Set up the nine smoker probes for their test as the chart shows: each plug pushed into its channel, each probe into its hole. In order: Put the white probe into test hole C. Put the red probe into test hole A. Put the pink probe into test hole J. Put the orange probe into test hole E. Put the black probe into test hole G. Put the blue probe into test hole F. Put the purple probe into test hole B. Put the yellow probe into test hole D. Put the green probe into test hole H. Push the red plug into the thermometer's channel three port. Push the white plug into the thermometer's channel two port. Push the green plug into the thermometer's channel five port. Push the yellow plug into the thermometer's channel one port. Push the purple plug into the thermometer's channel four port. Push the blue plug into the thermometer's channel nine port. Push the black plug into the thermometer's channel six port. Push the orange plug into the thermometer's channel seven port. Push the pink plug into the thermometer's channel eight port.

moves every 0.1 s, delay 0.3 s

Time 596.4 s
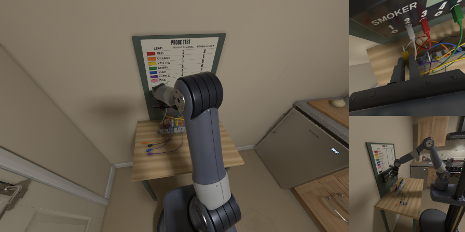C546 R478640402495591542599500512012e513543309 E492545

hold
R502499499
hold
hold
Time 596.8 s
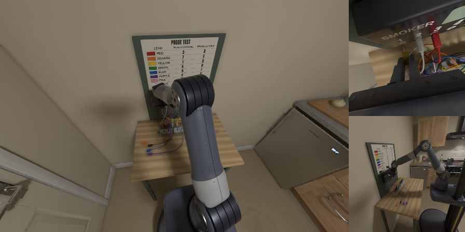C546 R476642408493590543599500515012e511548315 E492545

hold
R502499499
hold
hold
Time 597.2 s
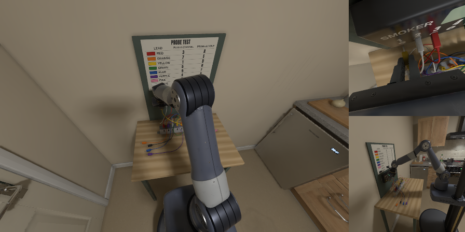C546 R476642408493590543599500515012e511548315 E492545

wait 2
R500499500
R500499502
R500499504
R500499506501500500500
